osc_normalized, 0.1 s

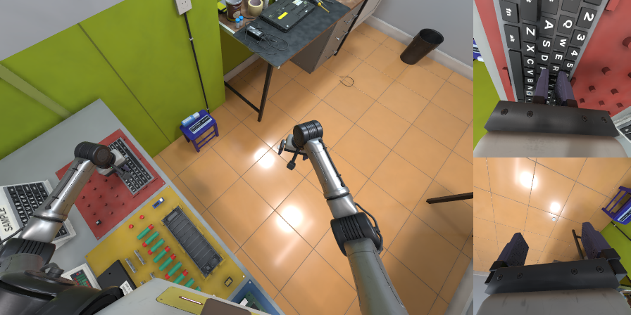R 565 -139 58, 0 0 -100, 0 100 0, 94. L 318 551 25, 0 0 -100, -86 51 0, 15. Camera 214 14 772, 35 9 -93, 26 -97 0

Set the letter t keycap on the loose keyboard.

[0.000, 0.000, 0.000, 0.000, 0.000, 0.000, -1.00, 0.000, 0.000, -0.004, 0.000, 0.000, 0.000, 0.46]
